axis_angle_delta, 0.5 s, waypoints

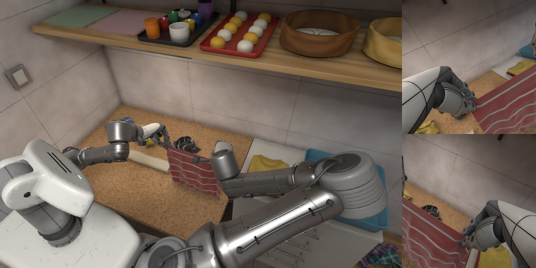R 547 -136 1059, 15 27 -95, 97 12 19, 0, tips 17 42 136, 28 53 135, 8 54 136, -11 46 60. L 548 88 1060, 15 -27 -95, -97 12 -19, 0, tips 18 -45 135, 27 -56 136, 5 -51 135, -11 -46 60. Base. Camera -28 -374 1806, 64 33 -69, 41 -91 -5

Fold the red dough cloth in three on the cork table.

right position: 4.1 0.0 -2.8; rotation: -0.13 0.99 -0.01 6.0; thumb: 0.3 2.4 -0.9; index: -0.5 -1.1 -0.4; middle: -0.2 -1.0 -0.5; ring: 0.0 -0.1 0.1
left position: 4.0 0.0 -2.8; rotation: 0.17 0.99 0.02 6.1; thumb: 0.2 -2.0 -0.8; index: -0.4 1.2 -0.5; middle: 0.0 0.8 -0.4; ring: 0.0 0.1 0.1
base: 0.0 0.0 0.0
